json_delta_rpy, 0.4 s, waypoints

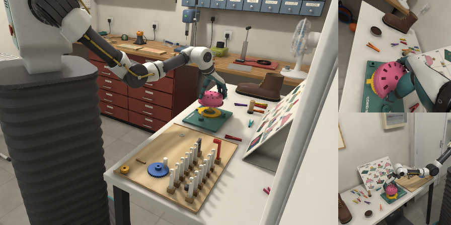R 636 -255 104, -8 0 -100, 99 -15 -8, 96, tips 14 -14 122, 21 108 123, 4 106 125, -13 101 122, -28 100 105. Base. Camera -174 -976 535, 55 71 -45, 80 -59 5

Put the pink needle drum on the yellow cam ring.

{"arm": {"position": {"x": 0.2, "y": 0.2, "z": -8.7}, "grip": 0.95, "thumb": {"thumb_x": -1.1, "thumb_y": 22.0, "thumb_z": 4.0}, "index": {"index_x": -0.2, "index_y": -13.9, "index_z": 4.0}, "middle": {"middle_x": -0.5, "middle_y": -10.0, "middle_z": 1.0}, "ring": {"ring_x": 1.3, "ring_y": -4.4, "ring_z": 0.6}, "little": {"little_x": 0.1, "little_y": 0.2, "little_z": -0.1}}, "base": {"forward": 0.0, "left": -0.1, "turn_left": 0.0}}
